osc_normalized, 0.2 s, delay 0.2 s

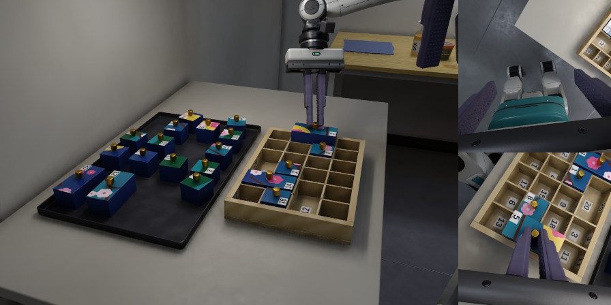R 152 -531 90, 20 48 -86, 93 -37 0, 13. L 301 -53 362, 0 0 -100, 0 -100 0, 128. Base. Camera 670 203 484, -33 -81 -48, -92 38 -1

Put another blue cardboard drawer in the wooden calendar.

[0.000, -0.001, -0.035, 0.000, 0.000, 0.000, 1.00, 0.000, 0.000, 0.000, 0.000, 0.000, 0.000, -1.00, 0.000, 0.000, 0.000]
